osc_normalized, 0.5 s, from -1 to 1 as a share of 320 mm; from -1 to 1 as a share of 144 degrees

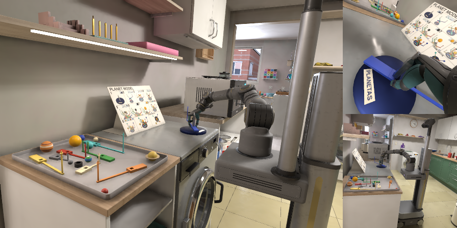R 462 -282 38, -14 20 -97, 80 60 0, 14, tips 12 20 104, 12 56 106, 6 38 53. Base. Camera -22 922 348, 46 -87 -18, -88 -48 5

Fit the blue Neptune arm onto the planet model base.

[0.002, -0.001, -0.011, 0.000, 0.000, 0.000, 0.41, -0.001, -0.032, 0.001, -0.002, 0.038, 0.001, 0.000, 0.000, 0.003, 0.000, 0.000, 0.000]
